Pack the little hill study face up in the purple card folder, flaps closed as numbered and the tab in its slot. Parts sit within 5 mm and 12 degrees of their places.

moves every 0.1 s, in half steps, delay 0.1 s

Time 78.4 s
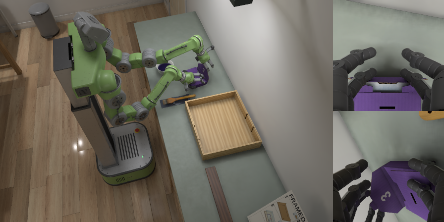C554 R531844554570567526429569514060t518462647i518538646m482538647r482462647e434843499 L546836585535593514537500407037t518527646i518474647m482474646r482527647e452804576

L449506482493500515500m500499500r500499499
L455516486495500516500
L473516492495500512500
Ri500501501 L508498503
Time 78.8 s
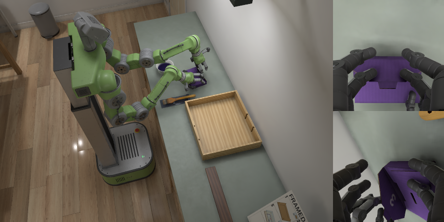C554 R531844554569567527429569514060t518462647i518538646m482539647r482462647e434843499 L536838581524597510537500407037t518527646i518474647m482473646r482526646e448804575

L537484513500500498500
L554484521502500494500
L558492523502500494500r500501501
L560494523502500494500
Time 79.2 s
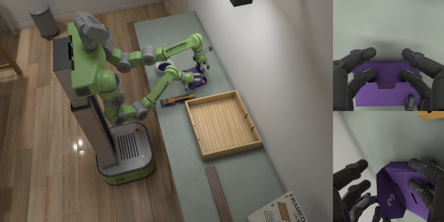C554 R531844554569567527429569514060t518462647i518538647m482539647r482462647e434843499 L544836584525596510537500407037t518527646i518474647m482473646r482526646e456798577

L556494521503500492500
L549494518503502492500
Rm500510501 L535494513503502492500
L517494507
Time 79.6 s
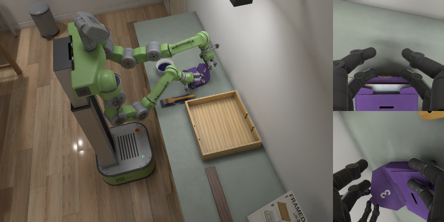C554 R531844554569567527429568514060t518462647i518538647m482539647r482462647e434843499 L556835588529595512536500407037t518527646i518474647m482473646r482527647e462792579

hold
Ri500500499m500509500
hold
L496498500500498502500
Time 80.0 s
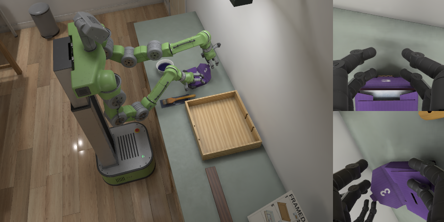C554 R531844554569567527429568514060t518462647i518538647m482538647r482462647e434843499 L557835589530595512536500407037t518527646i518474647m482473646r482527647e462792579

Ri500501500 L486494501495494510500
L476492504493494515500e509472509
L471498514495496514500e503490512
Ri500502500 L472506522497496508500
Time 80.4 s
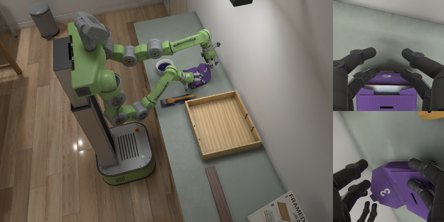C554 R531844554569567527429568514060t518462647i518538646m482538647r482462647e434843499 L553834590522597509539500408037t518527646i518474647m482473646r482527647e463789580

L476510526
Ri500502501 L480512524
L483516513
L488516501
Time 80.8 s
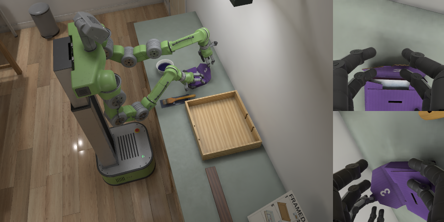C554 R531844554569567527429569514060t518462647i518538647m482538647r482462647e434843499 L549837594521597509541500409037t518527646i518474647m482473646r482527647e460793582

L490516495
L490516495502500496500
Ri500501500m500509501 L492512497507500485500
L494508498510500473500
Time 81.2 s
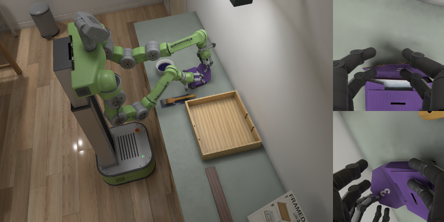C554 R531844554569567527428568514060t518462647i518538647m482538647r482462647e435843499 L547840593525596511541500409037t518527646i518474647m482473646r482527647e456800581

Rm500508501 L494508498513500467500
L494508498515500469500
Rm500508500 L498510500512500473500
L502514500510500477500
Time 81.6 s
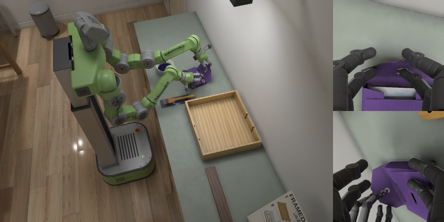C554 R531844554569567527429569514060t518462647i518538647m482538647r482462647e435843499 L547841593544588519541500409037t519527646i518474647m482473646r482527646e446815578

L502516500510500481500
Ri500501499 L500516500507500483500
L498516500507502485500t500500501
L496516498507500485500
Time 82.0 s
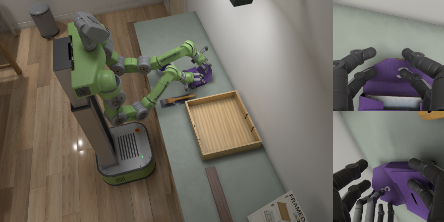C554 R531844554569567527429568514060t518462647i518537646m482538647r482462647e435843499 L547843594556580524541499409038t519527646i518474647m482473646r482526646e440823577

Ri500502500 L492516495507500485500
L490510495507500489500t499500500r500501501
L496498500502500500500
L504490502495500514500
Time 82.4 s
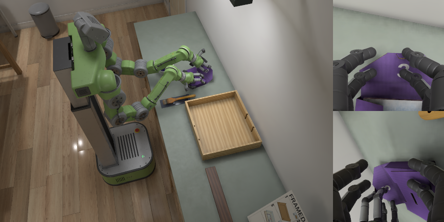C554 R531844554569567527429569514059t518462647i518537646m482538646r482462647e435843499 L546845593562573527541500409038t519527647i518474647m482473646r482526647e436828576

Ri500503501 L510486503492500519500t499499499r500501500
Rm500508501 L508482503492500519500
L504476502492500519500r500500499
L500472500490500519500t501500500
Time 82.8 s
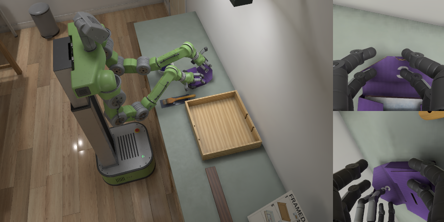C554 R531844554569567527429568514060t518462647i518538647m482538647r482462647e435843499 L547842594552582523541500409037t518527646i518474647m482473646r482528647e444818578

L498472500490502519500
L498478500493500515500
L500486500497500510500
hold
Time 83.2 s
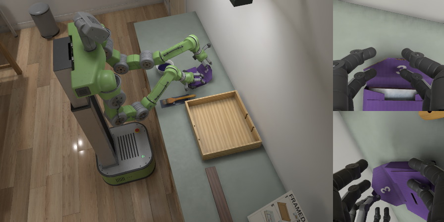C554 R531844554569567527429569514060t518462647i518538647m482538647r482462647e435843499 L547838594542589518541500409037t519527647i518474647m482473646r482527646e449809579

hold
hold
L505504486498500506500
Rm500507501 L512508473495500512500
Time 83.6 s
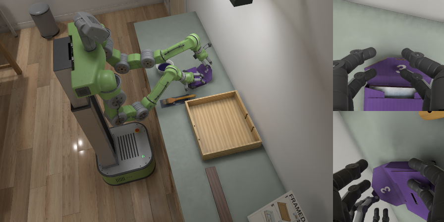C554 R531844554569567527429569514060t518462647i518538647m482538647r482462647e435843499 L547837594541590518540500409037t519527647i518474647m482473646r482527646e450808579

Ri500502500 L520514472493500517500
L520522478490500521500
L513524489490502519500
Rm500507500 L500524496493500515500
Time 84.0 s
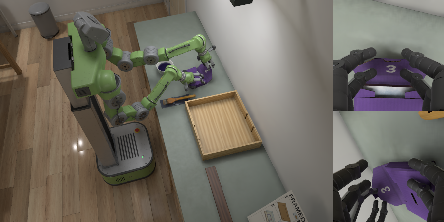C554 R531844554569567527428568514060t518462647i518538647m482538647r482462647e435843499 L551842588527596512540500408037t519527647i518474647m482473646r482527646e459798578

L486520495495500510500
L477512492
Ri500502499 L463498485
L453486480e465526491
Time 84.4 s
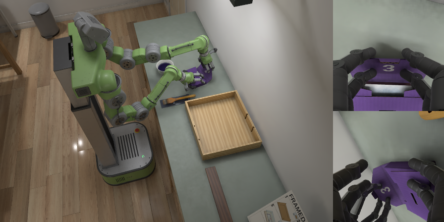C554 R531844554569567527428568514060t518462647i518538647m482538647r482462647e434843499 L547844586523597509540499408037t519527647i518473647m482473646r482527646e457799578

L446476479e463524491
L444474479500500502500t499501500
L440484475498500506500
Ri500503501 L438496475497500508500
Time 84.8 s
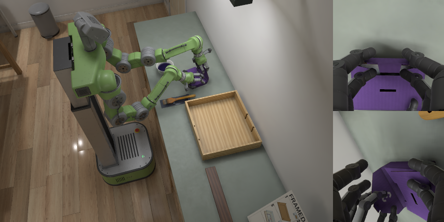C554 R531844554569567527429568514060t518462647i518537646m482538646r482462647e434843499 L536840581522597509540499408038t518527647i518473647m482473646r482527646e448803576

L448508478497500512500
Rm500507501 L461514485495500514500
L473520490493500515500
L481522492495500516500t500499500
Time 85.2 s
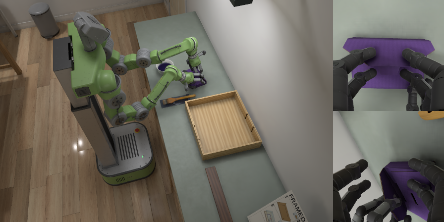C554 R531844554569567527429569514060t518462647i518538647m482538647r482462647e435843499 L527843578514599506540499408039t518528647i518473647m482473646r482527646e444803575

L488520495497500510500
L494514498
L498508500
hold
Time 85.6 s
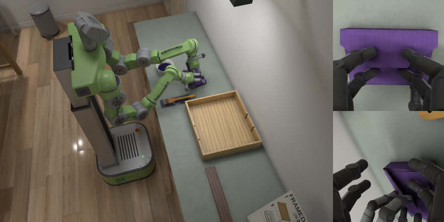C554 R531844554569567527429569514060t518462647i518538647m482538647r482462647e435843499 L525846577510599504540500408037t518527646i518473647m482473646r482527646e444803575

hold
Li500499499
hold
L508502503i500499500
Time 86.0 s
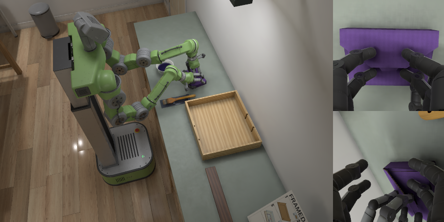C554 R531844554569567527429569514060t518462647i518538647m482538647r482462647e435843499 L525846577510599504540500408038t518526646i518473646m482473646r482527646e445803575

L517502507
L517502507498500502500t501501500
L512504505498500504500i500500501
L506506502498500504500m500500501
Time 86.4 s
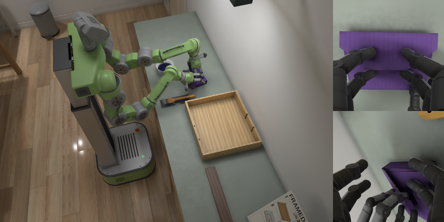C554 R531844554569567527429569514060t518462647i518538647m482538647r482462647e435843499 L528846578509600503540499408038t519527646i518473646m482473646r482527646e448801576

L502506500498500504500i500500501r500500501
L500506500498500506500
L500508500498500506500
L498506498498500506500e512502501
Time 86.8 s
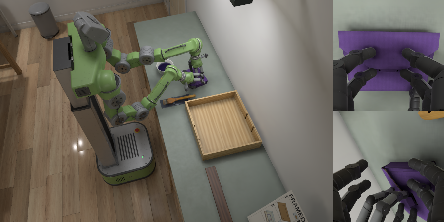C554 R531844554569567527429569514060t518462647i518538647m482538647r482462647e435843499 L529847578505600502540500408038t519527646i518473647m482473647r482527647e450799577

Re502506502 L492508495498500506500e508508501
Re500502500 L490504495498500504500e504508500
Re498498500 L488504495498500504500e500508500
L486504495i500501500
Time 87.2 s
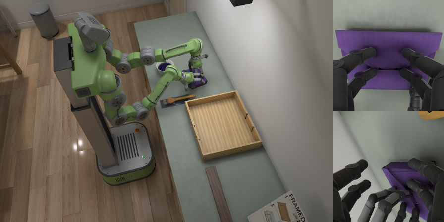C554 R531844554569567527428568514060t518462647i518538647m482538647r482462647e435843499 L527848578502600501540500408039t519527646i518473647m482473647r482527647e451801577

Ri500503499 L486502495
L490502495
L494502498
Ri500503500
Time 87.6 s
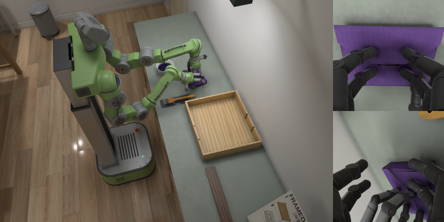C554 R531844554569567527429569514060t518462647i518538646m482538647r482462647e435843499 L525848577502600501540500408037t519527646i518474646m482473647r482527647e449802576

Li500499500
L498500500
Ri500503501 L498486498500500498500
L498470498502500494500i500498501
L498458500505500486500i500499500
L496458500505500484500
